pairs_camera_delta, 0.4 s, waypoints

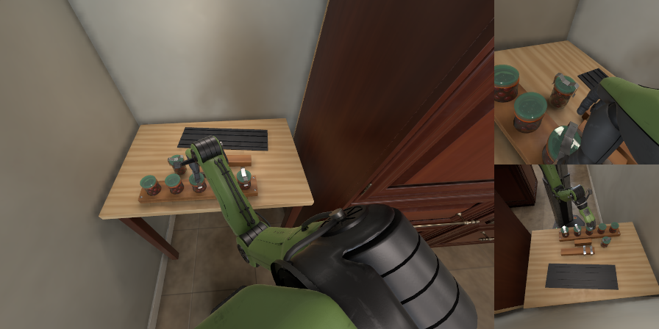R -202 26 702, -16 69 71, -44 -69 58, 48, tips 15 4 124, 15 90 125, 6 44 75, -10 40 66. Base. Camera 698, 0 -64 -77

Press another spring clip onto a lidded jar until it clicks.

position x=+0 y=+0 z=+0 rotation rx=+0.1 ry=+0.1 rz=+0.0 grip=-1 thumb thumb_x=+0 thumb_y=+0 thumb_z=+0 index index_x=+0 index_y=+0 index_z=+0 middle middle_x=+0 middle_y=+0 middle_z=+0 ring ring_x=+0 ring_y=+0 ring_z=+1 | base forward=+7 left=+0 turn_left=+3.0
